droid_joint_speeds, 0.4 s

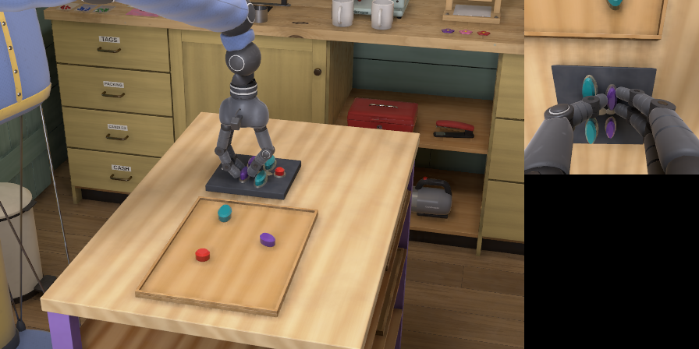R joints 103 -8 -115 92 -63 13 -5, 641 275 46, -1 1 -100, -96 -27 1, 11, tips 0 -18 176, 15 16 178, -15 15 178. Torso joints 727. Base. Camera 1638 -1206 930, -48 75 -45, 84 54 -1

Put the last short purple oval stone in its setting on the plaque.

[-0.02, 0.00, -0.01, -0.01, 0.01, -0.01, -0.01, 1.00, 0.000, -0.007, 0.003, 0.000, 0.008, 0.002, 0.000, 0.008, 0.003, 0.000, 0.000, 0.000, 0.000]
